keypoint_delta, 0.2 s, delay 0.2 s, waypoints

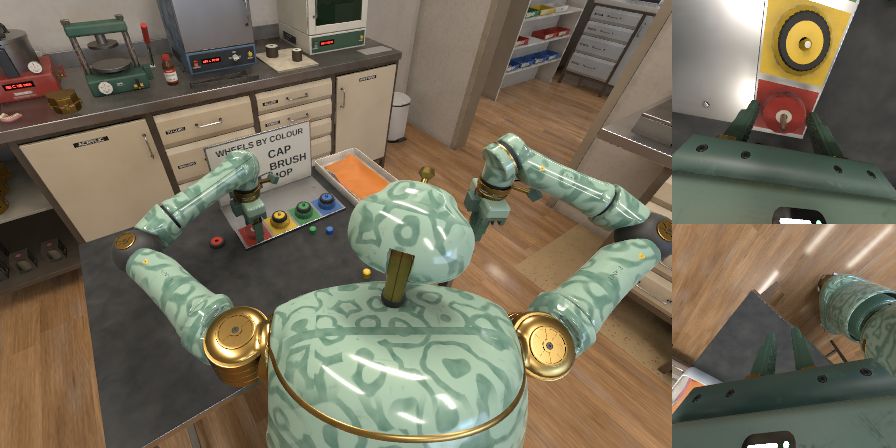R 345 562 578, 0 100 0, 2 0 -100, 22. L -216 663 678, -1 100 0, 55 0 -84, 66. Base. Camera 691, 1 68 73, 100 -2 0

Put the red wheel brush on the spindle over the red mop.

R501501500 L485464497503500499502500499 B500501500
